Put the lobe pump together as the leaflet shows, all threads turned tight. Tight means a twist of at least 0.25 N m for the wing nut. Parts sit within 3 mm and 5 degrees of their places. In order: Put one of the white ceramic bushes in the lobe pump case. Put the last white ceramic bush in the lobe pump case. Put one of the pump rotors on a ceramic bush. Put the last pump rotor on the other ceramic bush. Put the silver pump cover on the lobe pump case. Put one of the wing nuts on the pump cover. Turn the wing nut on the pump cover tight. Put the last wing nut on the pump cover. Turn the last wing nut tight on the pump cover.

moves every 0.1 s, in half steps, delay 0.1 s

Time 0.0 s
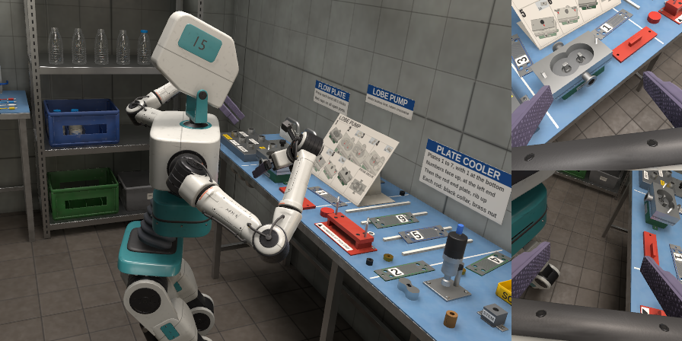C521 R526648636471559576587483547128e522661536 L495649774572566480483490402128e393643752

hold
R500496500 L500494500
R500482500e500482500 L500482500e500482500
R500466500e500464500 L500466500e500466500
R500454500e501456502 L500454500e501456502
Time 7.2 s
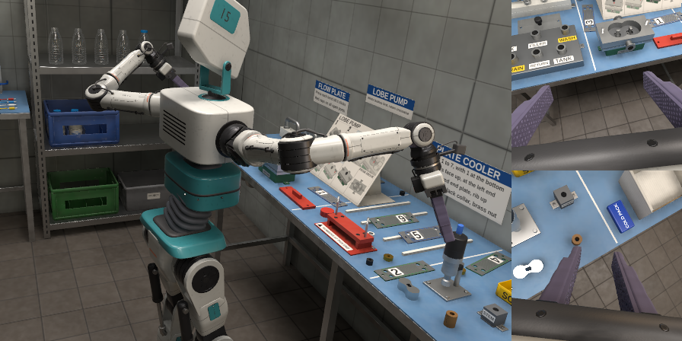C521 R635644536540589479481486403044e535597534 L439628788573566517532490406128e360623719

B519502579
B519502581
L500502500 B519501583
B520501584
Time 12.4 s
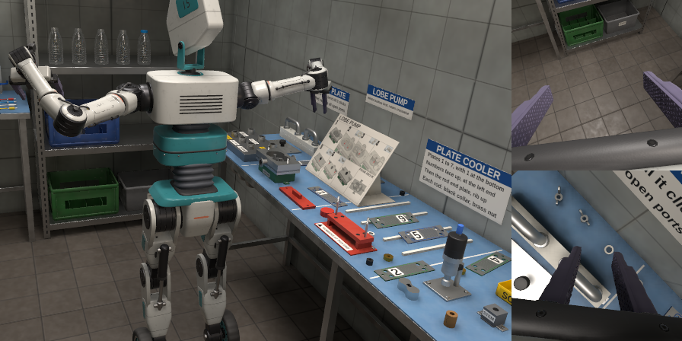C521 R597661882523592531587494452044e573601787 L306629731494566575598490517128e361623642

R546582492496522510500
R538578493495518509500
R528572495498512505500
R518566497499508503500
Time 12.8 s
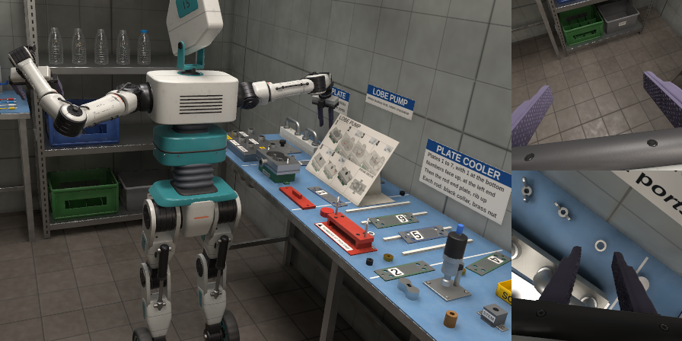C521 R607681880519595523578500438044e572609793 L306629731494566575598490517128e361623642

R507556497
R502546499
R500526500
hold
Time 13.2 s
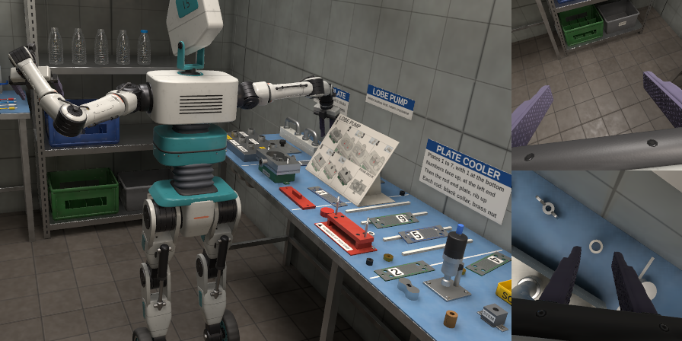C521 R609693880519596523577500436044e571612796 L306629731494566575598490517128e361623642

hold
hold
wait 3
R502498499
hold
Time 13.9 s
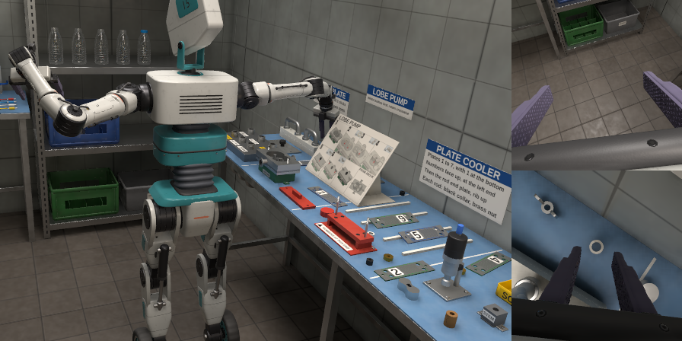C521 R609693880519596523577500436044e571612796 L306629731494566575598490517128e361623642

hold
hold
R504528505500502500500
R509556511
R510562515
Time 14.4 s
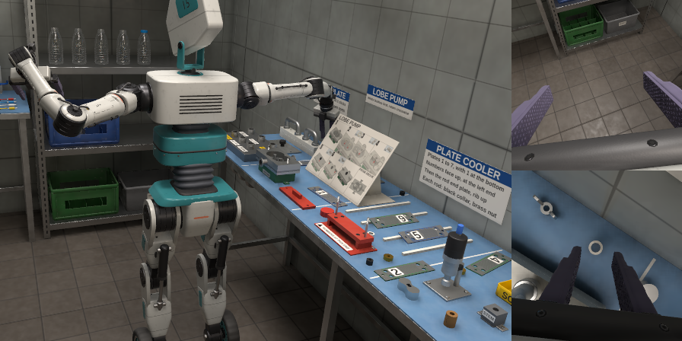C521 R610697880519596523576500435044e570615798 L306629730494566575598490517128e361623642

R510550513
R507538508500500500500
R504528505
R503516503
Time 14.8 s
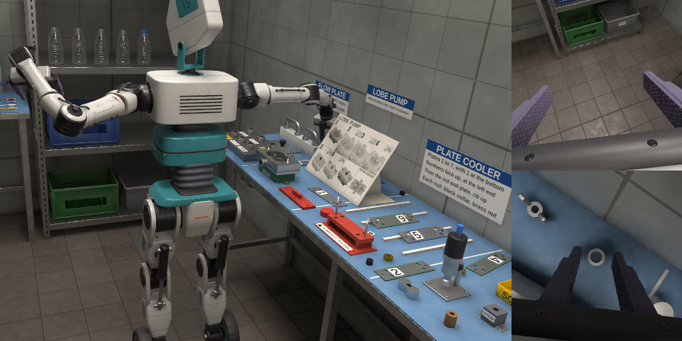C521 R611707883518596522576500435044e568622803 L306629730494566575598490517128e361623642

hold
hold
hold
R501500502500500500475
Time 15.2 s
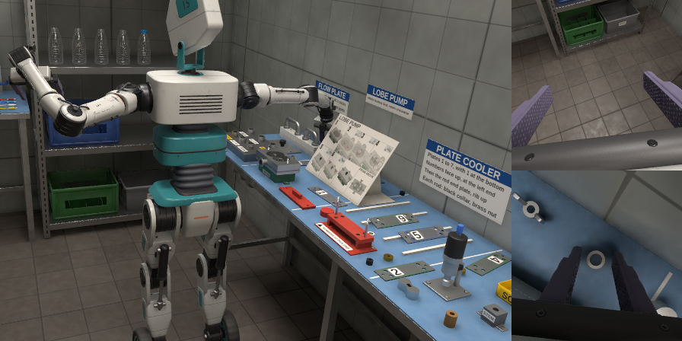C521 R612709883519596522576500435044e568623803 L306629731494566575598490517128e361623642

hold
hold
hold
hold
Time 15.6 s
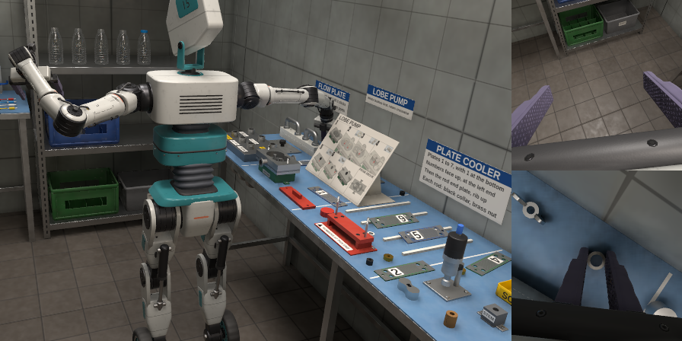C521 R612709883519596522576500435024e568623803 L306629731494566575598490517128e361623642

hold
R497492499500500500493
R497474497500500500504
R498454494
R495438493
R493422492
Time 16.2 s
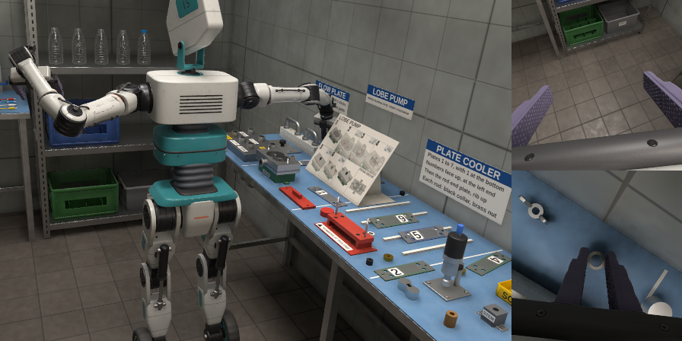C521 R611701883519596522576500435025e570617800 L306629731494566575598490517128e361623642

R487408490500498500500
R473404487499492498500
R450408488500484496500e513456456
R433416488501476493500
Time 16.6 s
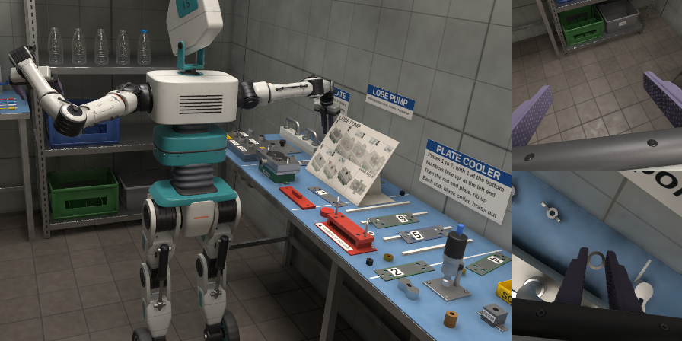C521 R606682880519595523579499439024e572607791 L306629731494566575598490517128e361623642

R422426488501470491500
R416432489499466492500
R414434489501466491500
R414432489500466489500
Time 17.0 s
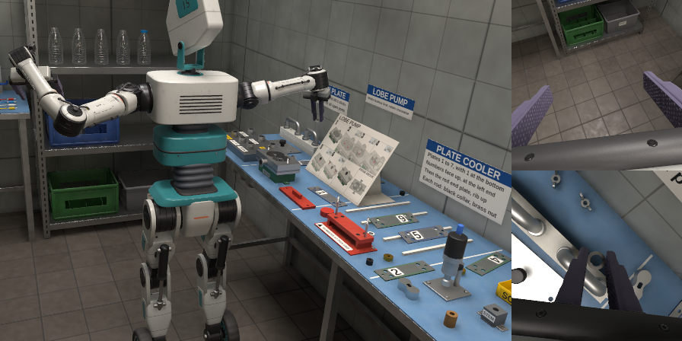C521 R589665877521594529591493458024e573598782 L306629731494566575598490517128e361623642

R414432489500466489500
R414432489500468489500e498486486
R414432489500468489500e498490494
R432448493499474492500e498496501
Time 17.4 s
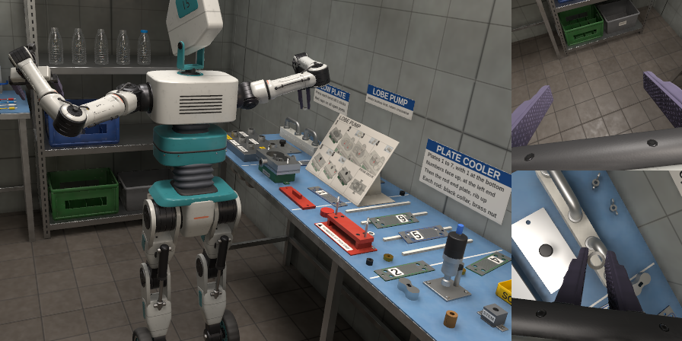C521 R570649875522591535597484481024e573594778 L306629731494566575598490517128e361623642

R468478496499488496500e499498503
R494498500500496500500e501502502
R501502502
hold
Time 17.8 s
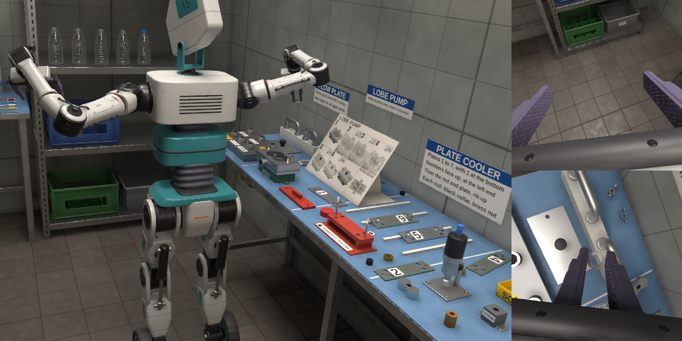C521 R564645874522591537598481490024e573594778 L306629731494566575598490517128e361623642

hold
B497500500
B489500500
B477500500
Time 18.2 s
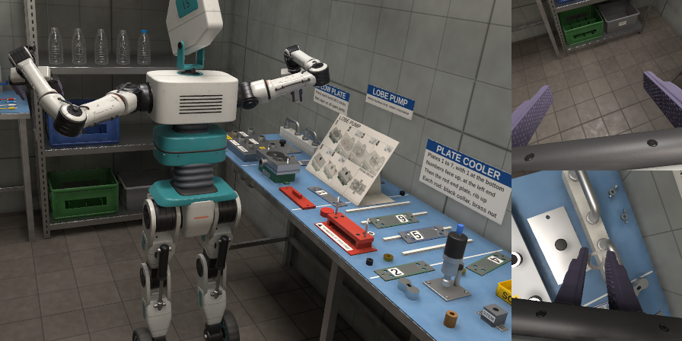C521 R564645874521591537598481490024e573594778 L306629730494566575598490517128e362623641

B465500500
B455500500
B448500500
B442500501
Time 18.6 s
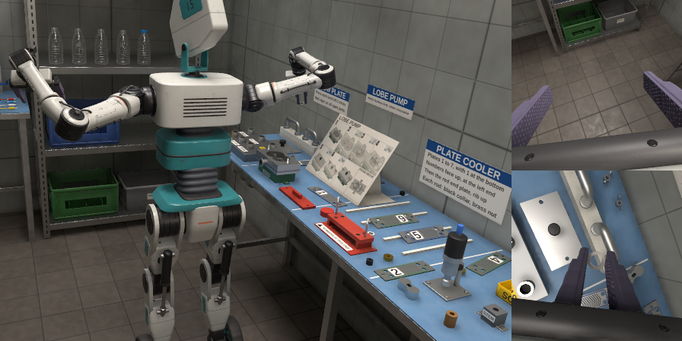C521 R571645858521591537598481490024e582594760 L314629715494566575598490517128e370623623

B438500501
B436500500
B437500500
B440500500
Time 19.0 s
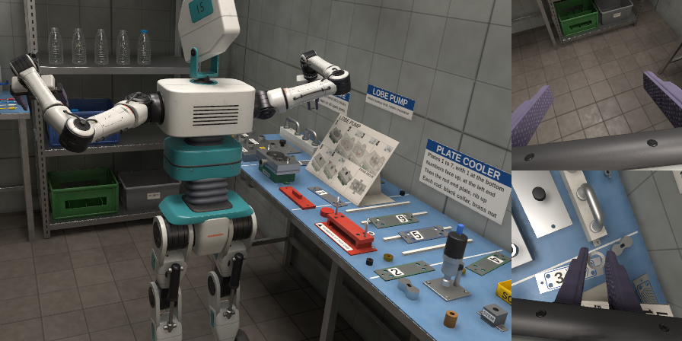C521 R581645836521591537598481490024e590594741 L324629693494566575598490517128e379623604

B445500501
B452500501
B460500500
B471500500
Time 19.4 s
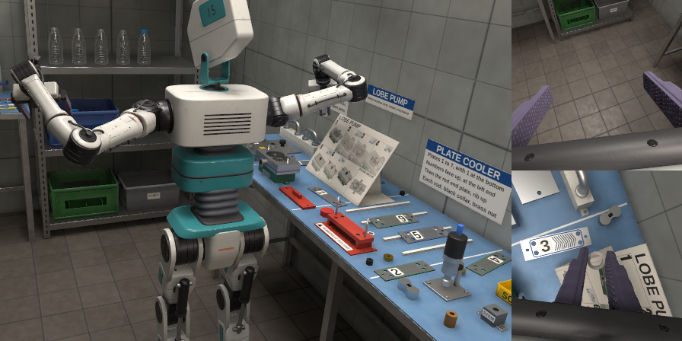C521 R592645814521590537598481491024e601594719 L335628670494566575598490517128e390623582

B483500500
B494500500
hold
hold
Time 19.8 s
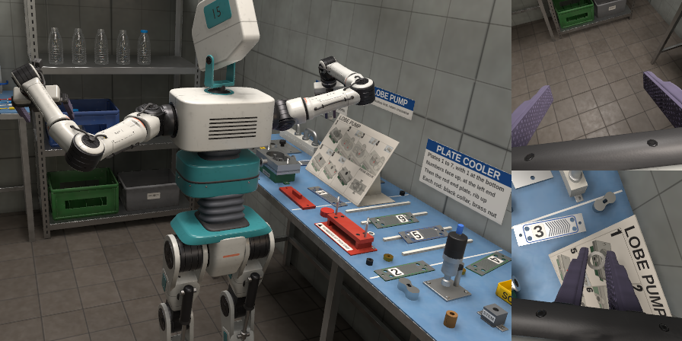C521 R596645806521590537598481491024e605594711 L338629662494566575598490517128e394623574

hold
hold
hold
hold
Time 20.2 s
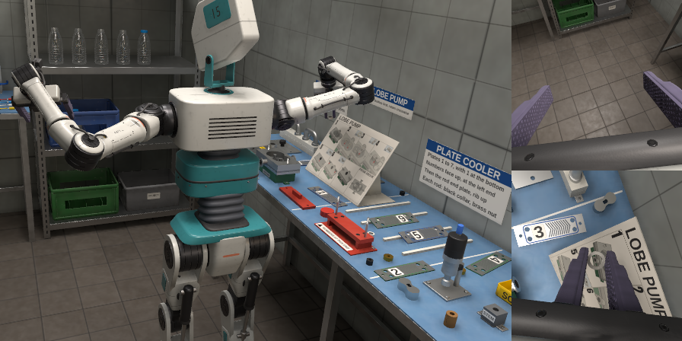C521 R595645807521591537598481491024e605594711 L338629663494566575598490517128e394623574

R458518487497490503500
R419538475492480507500
R404544470490478508500
R403544468490476508500
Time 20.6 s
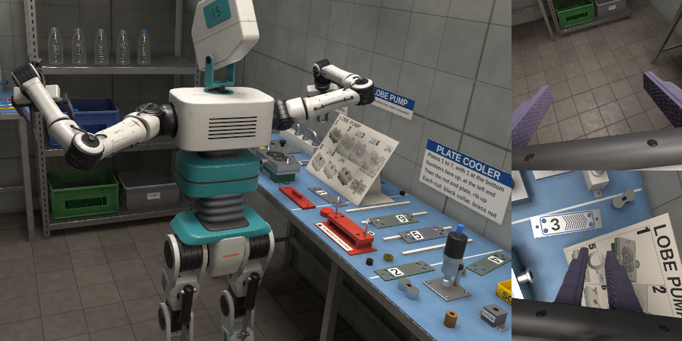C521 R582651802514593535599485502024e605595711 L338629663494566575598490517128e394623574

R403546468492476507500
R404546470493476509500
R404544470494476511500
R404544470494476511500
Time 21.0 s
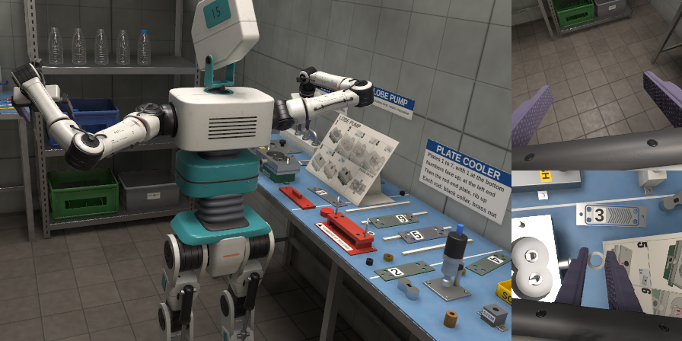C521 R560661795502595531597491521024e605598714 L338629663494566575598490517128e394623574

R406542471495476509500
R411542471495478509500
R423546475497482508500
R441552481499484507500
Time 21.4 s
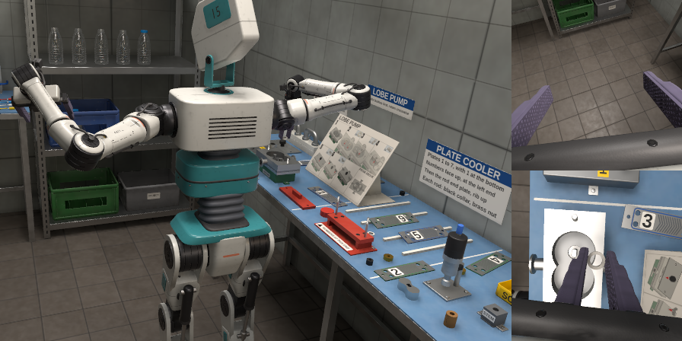C521 R543669789493596528593497535024e605602720 L338629663494566575598490517128e394623574

R465552488498490505500
R485550495499496503500
R495542498
R500532500
